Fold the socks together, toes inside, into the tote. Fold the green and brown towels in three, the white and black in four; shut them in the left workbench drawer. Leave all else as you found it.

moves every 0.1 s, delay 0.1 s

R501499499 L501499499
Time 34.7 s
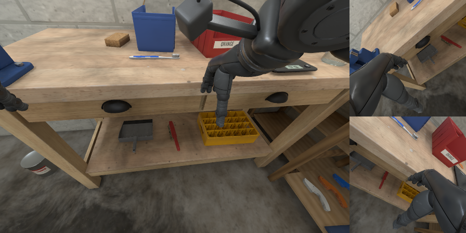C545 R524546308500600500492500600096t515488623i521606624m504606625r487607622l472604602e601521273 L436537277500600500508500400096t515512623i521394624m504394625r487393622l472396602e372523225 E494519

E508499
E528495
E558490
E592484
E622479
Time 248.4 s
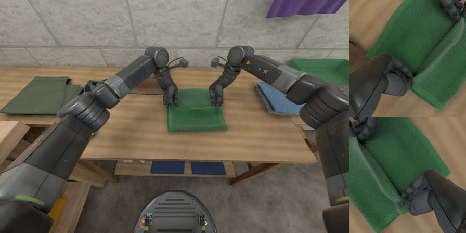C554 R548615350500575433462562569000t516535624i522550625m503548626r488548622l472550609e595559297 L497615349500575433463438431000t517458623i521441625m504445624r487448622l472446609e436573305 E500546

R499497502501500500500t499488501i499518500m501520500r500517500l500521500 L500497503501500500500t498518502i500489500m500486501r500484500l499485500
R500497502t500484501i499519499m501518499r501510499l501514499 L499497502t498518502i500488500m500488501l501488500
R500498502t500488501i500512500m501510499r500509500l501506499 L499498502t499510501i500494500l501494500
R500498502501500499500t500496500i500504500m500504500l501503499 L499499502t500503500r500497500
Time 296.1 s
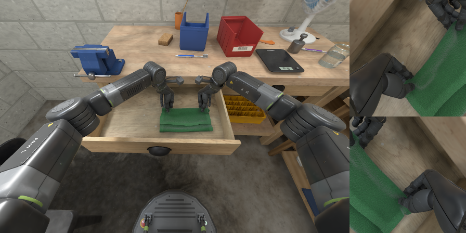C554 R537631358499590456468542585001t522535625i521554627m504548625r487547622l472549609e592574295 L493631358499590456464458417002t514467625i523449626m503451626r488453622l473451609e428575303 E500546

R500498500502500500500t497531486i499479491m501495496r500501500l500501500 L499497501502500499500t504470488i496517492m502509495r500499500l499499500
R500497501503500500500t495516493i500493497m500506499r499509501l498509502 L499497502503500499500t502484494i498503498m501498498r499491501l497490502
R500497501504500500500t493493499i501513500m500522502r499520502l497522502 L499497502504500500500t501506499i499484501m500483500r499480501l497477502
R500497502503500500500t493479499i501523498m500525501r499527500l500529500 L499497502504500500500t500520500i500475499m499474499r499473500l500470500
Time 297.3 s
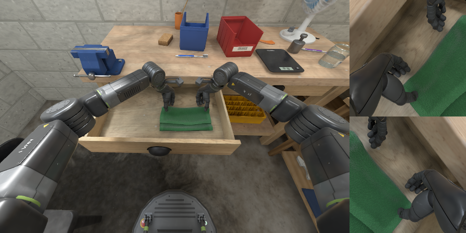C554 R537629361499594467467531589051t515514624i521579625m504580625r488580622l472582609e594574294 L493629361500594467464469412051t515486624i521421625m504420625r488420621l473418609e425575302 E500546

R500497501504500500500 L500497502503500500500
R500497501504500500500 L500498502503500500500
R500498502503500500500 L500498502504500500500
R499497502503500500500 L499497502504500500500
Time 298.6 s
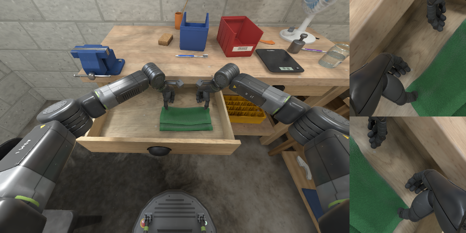C554 R537628363499597476467522592051t515514624i521579625m504580625r488580621l472582609e596574293 L493628363500597476464477409051t515486624i521421625m504420625r488420621l473418609e423575302 E500546

R500466496508500499500 L499466497508500500500
R499460494509500499500 L499461494509500500500e486484500
R503458489508500499500 L496458490508500499500e484482500
R506458484505500500500 L493459485505500500500
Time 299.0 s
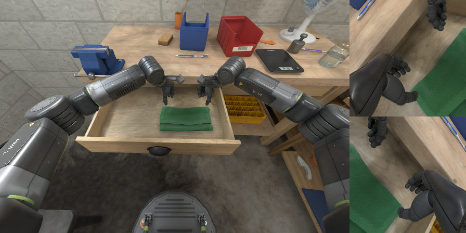C554 R537616363500599486467513594051t515514624i521579625m504580625r488580621l472582609e601571291 L492616363500599486464487408051t515486624i521421625m504420625r488420621l473418609e419572302 E500546

R511461478503500500500 L489461479504500500500
R513461475503500500500 L487462476504500500500
R513464473503500500500 L484464474503500500500
R512467473503500500500 L483467475502500500500
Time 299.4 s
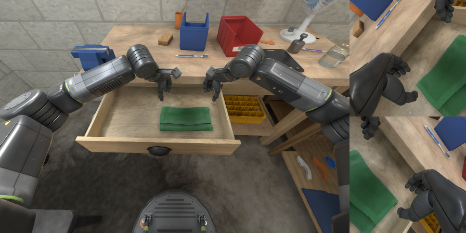C554 R541601355500600492467508594051t515514624i521579625m504580625r488580621l472582609e608565287 L488601355500600492465493407051t515486624i521421625m504420625r488420621l473418609e411566300 E500546

R511470473502500500500 L482469476502500500500
R511471474502500500500 L480471476502500500500
R510471474502500500500 L478472474502500500500
R510472473502500500500 L476473473e474486485
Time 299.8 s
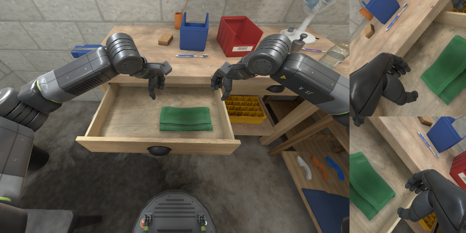C554 R545590345500600495468504595051t515514624i521579625m504580625r488580621l472582609e616560281 L481590346500600495465496407051t515486624i521421625m504420625r488420621l473418609e402561297 E500546

R509473472502500500500 L474473472502500500500
R509476471 L472475472502500500500
R509477471502499500500 L471478471502500500500
R509479472 L470480472501500500500
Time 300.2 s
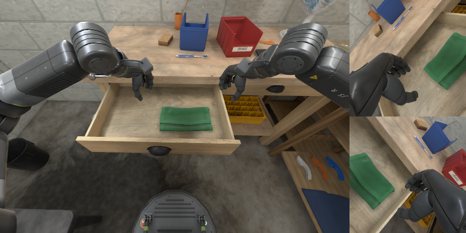C554 R549580335500600498468502595051t515514624i521579625m504580625r488580621l472582609e621556275 L471580336500600499465499406051t515486624i521421625m504420625r488420621l473418609e392557291 E500546

R508484476501500500500 L474484476501500500500
R506489482501500499500 L481488482
R503494490 L490494490
hold
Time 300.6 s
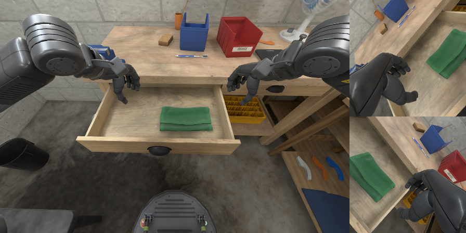C553 R552575327500600500467500594051t515514624i521579625m504580625r488580621l472582609e626553269 L462575329501600500465500406051t515486624i521421625m504420625r488420621l473418609e383554283 E500546

hold
hold
hold
R496503505499500500500 L507503504
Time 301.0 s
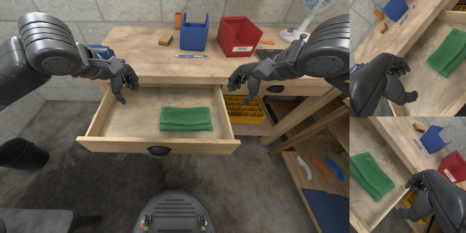C554 R552575327501600500467500594051t515514624i521579625m504580625r488580621l472582609e626553268 L462575328501600500465500406051t515486624i521421625m504420625r488420621l473418609e382554282 E500546

R491508512498500500500 L515508511499500501500
R486515520497500499500 L525515520497500502500
R484519524496500499500 L529518524496500502500
R483522524496500499500 L531521524496500501500
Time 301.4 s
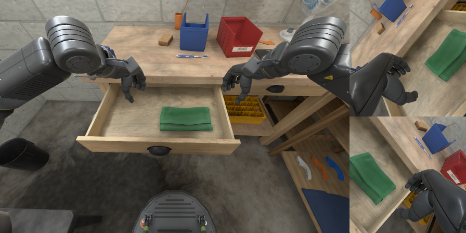C553 R549579332501600497467503594051t515514624i521579625m504580625r488580621l472582609e623555273 L468579333499600497465497406051t515486624i521421625m504420625r488420621l473418609e387555287 E500546

R483522523496500499500 L530522522496500501500
R483522520497500498500 L528523519497500501500e528506519
R484524519496500498500 L526524518497501502500
R486526517496501498500 L524525517497500502500
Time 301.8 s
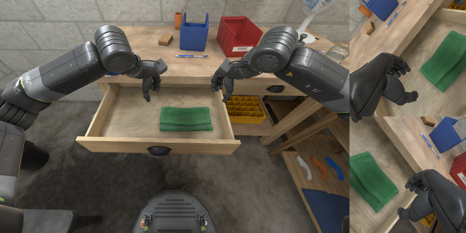C554 R542588340503600491467509594051t515514624i521579625m504580625r488580621l472582609e615558281 L480588341497600491465491407051t515486624i521421625m504420625r488420621l473418609e399558296 E500546

R488526515496501499500 L522526515496500502500
R489527513497500499500 L520527513496500501500
R490527511496500499500 L517528511496500501500
R490528510496500498500 L515529510496500501500
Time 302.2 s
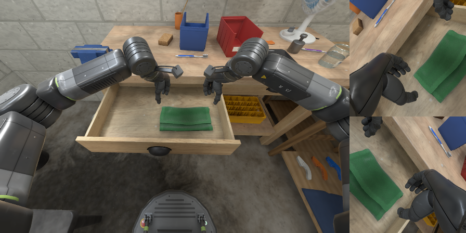C554 R538598346505599485468515593051t515514624i521579625m504580625r488580621l472582609e609562287 L488598347494599486465485408051t515486624i521421625m504420625r488420621l473418609e409562300 E500546

R491528508496500498500 L513529508496500502500
R493529506496500499500 L510529506497500502500
R495529505496500499500 L508529505497500501500
R496531503496500499500 L506530503497500501500
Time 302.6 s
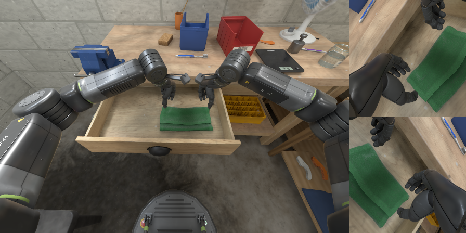C554 R535610349506598479468522592051t515514624i521579625m504580625r488580621l472582609e604566290 L493610350492598480465479409051t515486624i521421625m504420625r488420621l473418609e417566302 E500546

R497531502497500498500 L503531502496500501500e510511501
R498532499498500499500 L502532499e506511499
R499531497 L500531498
R500527496 L500526496
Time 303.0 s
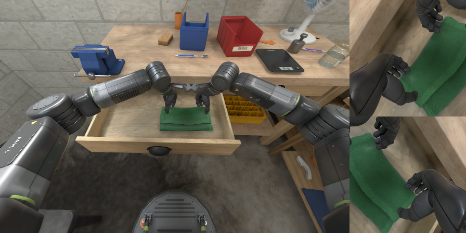C554 R534622350508596475468526591051t515514624i521579625m504580625r488580621l472582609e601571291 L494622351491597476465474410051t515486624i521421625m504420625r488420621l473418609e420571302 E500546

R500520496 L499520496
R500510497 L499510497
hold
Lm500501500
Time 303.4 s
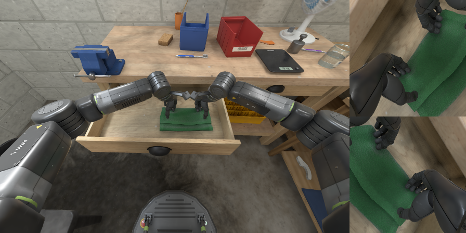C554 R534629349508597476468525591050t515514624i521579625m504579625r488580621l472582609e601575290 L495629350491597477465475410050t515486624i521422625m504420625r488420621l473418609e420575302 E500546

hold
L499500499i500498500
Ri500501501
Rm499501501
hold
R500501497i500501500 L499500498
R500501496 L499500496
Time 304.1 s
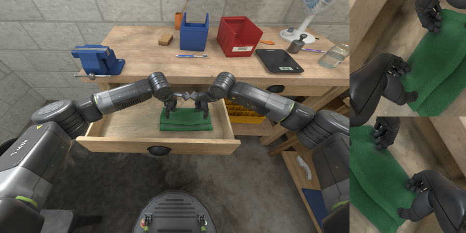C554 R534629349508597476468525591050t515514624i521579626m504579625r488580621l472582609e601575290 L494629350491597477465475410050t515486624i521421625m504421625r488420621l473418609e420575301 E500546

R501501493i500502500 L499500494m499500500
R501500492 L500500492
R501500491r499499500 L500500491
R500500491 L500500490
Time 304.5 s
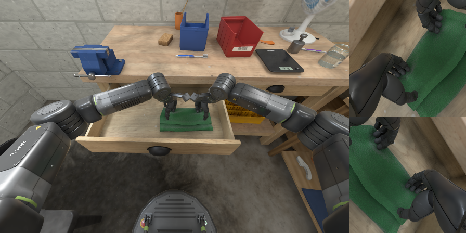C554 R534629347508597476468525591051t515514624i521581626m504580626r488580621l472582609e602575289 L494629348491597477465475410051t515486624i521420625m504421625r488420621l473418609e419576301 E500546

R500500491i500499499 L499500491i501501500
R500501491m500500499 L499501490499500501500
R500501491 L499501491
R501500491i500499500 L500501491i500501500m501500500
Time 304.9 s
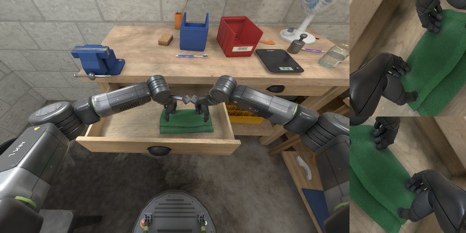C554 R534629345508597476468525591051t515514624i521580625m504580626r487580621l472582609e603575288 L494629345491597477465475410051t515486624i521420625m503421625r488420621l473418609e418576300 E500546

R501500491r501500500 L500501491
R500500491 L500501491
R500500492i500498500 L499500492m500500501
R500500494m501500501r500500501 L499500494
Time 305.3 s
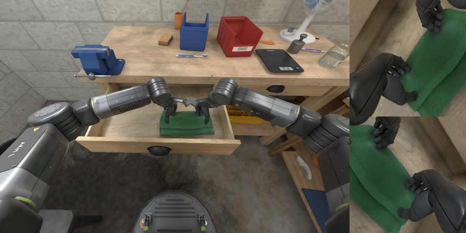C554 R534630342508597476468525591051t515514624i521580625m504580625r488580621l472582609e604575287 L494630343490597476466474410051t515486624i521420625m504421625r488420621l473418609e417577300 E500546

L499501496
Ri500499501 Li499501500
hold
hold
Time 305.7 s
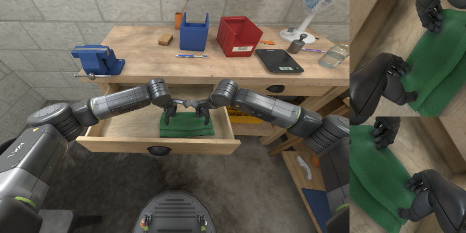C554 R534630341508597476468525591051t515514624i521579626m504579625r488580622l472582609e605575287 L494630342490597476466474410050t515486624i521420625m504421626r488420621l473418609e417577300 E500546

Rr500500499 L499500498499500500500i500501500
R500501500 L499501500
R501501503500500500500 L500501503501500499500
R502501507502500500500i500499499 L501501507502500499500i500501500
R503501512503501501500i500500499m499501500 L501501511503500499500
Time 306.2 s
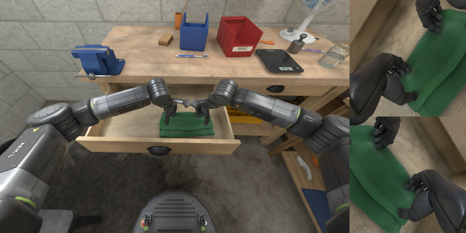C554 R534630342508597476468525591049t515514624i521578626m505578625r488579621l472582609e605575287 L494630342491597477465475410049t515486624i521422625m504423625r488420621l473418609e417577300 E500546

R503501515504501501500i500501499 L501502514504500499500
R503501516504500501500i500502500r499501500 L501502516504500498500m500497500
R503501515504500501500 L501502515504500498500m500496500
R503501516504500501500i500502500m500503500 L501502516504500498500i499498500
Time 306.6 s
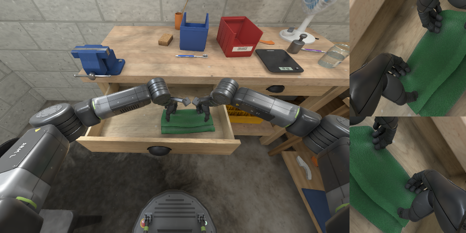C554 R535630347506598481468520593049t515514624i521578625m504578625r487579621l472582609e604576287 L495630348493598481465480409048t515486624i521423625m504423625r488420621l473418609e418578300 E500546

R503501516504500501500i500502500 L501502515504500498500i499497500m499495501
R503501516504500501500m500503501r500501501 L501502515504500498500
R503501516504501501500i500502501 L501502515504500498500m499495501e504499502
R502501516504501501500i500502501 L501502516504500499500
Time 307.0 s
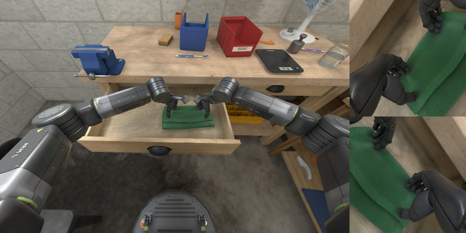C554 R536631353505599487468514594050t515514624i521579625m504579625r487580622l472582609e604576287 L496631354496599487464486408049t515486624i520421625m504422625r488420621l473418609e419578300 E500546

R502501516503500501500 L501502516503500499500m500495501
R502502515503500501500i500502500 L501502516503499499500
R503501516503500501500 L501502516503499499500i501498501
R503502516r500500499 L501502516503500499500
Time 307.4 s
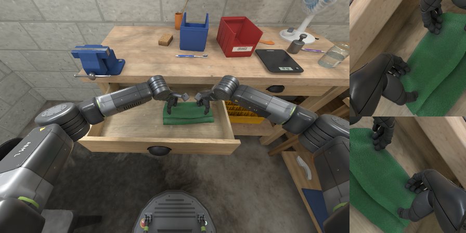C553 R537631360503600491468510594051t515514624i521579626m504579625r487580622l472582609e602576288 L497631360497600491464491407050t515486624i520421625m504421625r488420621l473418609e421578301 E500546

R503501516502500501500 L501502516502500499500m500495502
R502502516503500501500 L501502516502500499500
R502501514 L501502514502500499500
R501501511502500500500 L501502511502500500500i500498500
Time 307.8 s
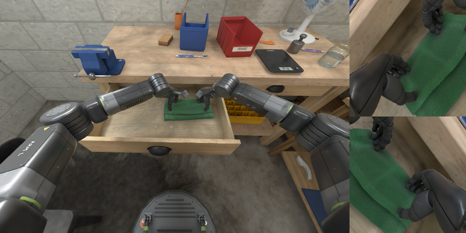C553 R538631366502600495467506594051t515514624i521579625m504579625r487580621l472582609e601577289 L497631366499600494464494407050t515486624i521421626m504420625r488420621l473418609e423578302 E500546

R501501507 L500502507501500500500
hold
Rt500501500r500500501
hold
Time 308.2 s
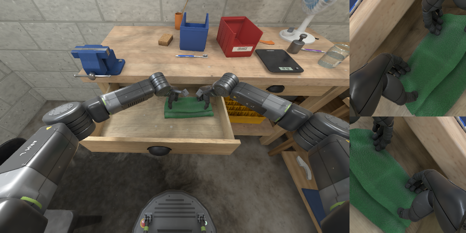C553 R538632368502600496467504594051t515514624i521579625m504579625r487580622l472582609e600577290 L498631369499600496464496407051t515486624i521420626m504420626r488420621l473418609e425578302 E500546

Rm499502500 Li500499499
R500499500t499501500 L499500500
R501492499501501501500 L499493499501500500500
R501482497 L499483497502500500500i500499500m500497500
R502469493502500501500m500501501 L498471494503500499500
R503460489503500501500i500499500m501499500 L497462490i500501500e487483502
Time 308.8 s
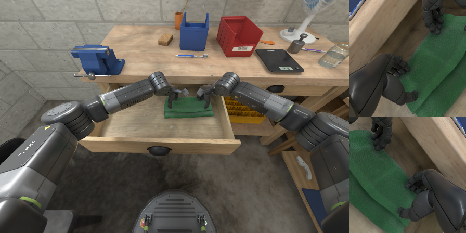C554 R539629367501600497468503595051t515515624i521581625m503581625r487580622l472582609e601576289 L498629368499600497464497407052t515486624i521419625m504418626r488420621l473418609e423577301 E500546

R506457485t500499500 L494458485502500499500m500503499e484481501
R510459481 L491458482e483481500
R512460479i500499500m500499500 L489460479m500503500e482483498
R514462477 L487462477
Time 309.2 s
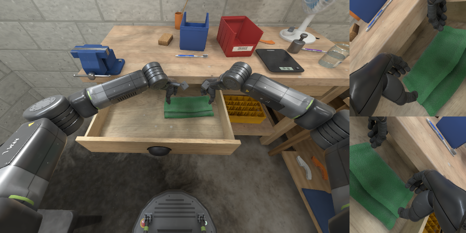C554 R541614363500600500468500595051t514514624i521580625m504580625r487580622l472582609e607570286 L496614363500600500464500407051t515486624i521420625m504419625r488420621l473418609e417571302 E500546

R513464476 L485464476
R511465475 L484466476
R508468475 L482468476
R506470476 L481471476
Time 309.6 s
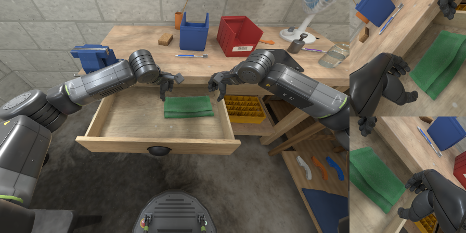C554 R546600354500600500468500595050t514514624i521579625m504579625r487580622l472582609e614564281 L490601355500600500464500407051t515486624i521420625m504421625r488420621l473418609e409565300 E500546

R504472476 L479472476
R504473476 L478473476
R503474476 L475474476
R503475475 L473475475
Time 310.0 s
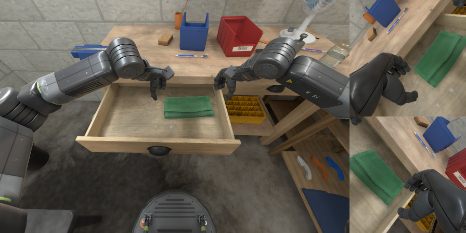C554 R548590345500600500468500595050t514514624i521579625m504579625r487580622l472582609e619559277 L483590346500600500464500407051t515486624i521420625m504421625r488420621l473418609e401561296 E500546

R502476475 L470477475e474486482
R502478475 L469478475
R502480474 L466479475
R501481474 L466481475
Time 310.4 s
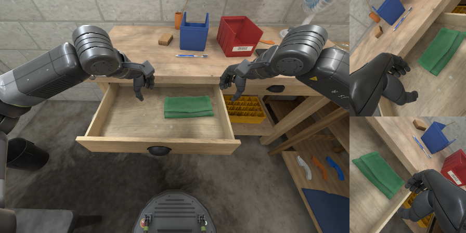C554 R549581336500600500468500595050t514514624i521579625m504579625r487580622l472582609e622555273 L472581337500600500464500407051t515486624i521420625m504421625r488420621l473418609e391556290 E500546

R500485479 L471486479
R499490484 L479490484
R500495492 L489495491
hold
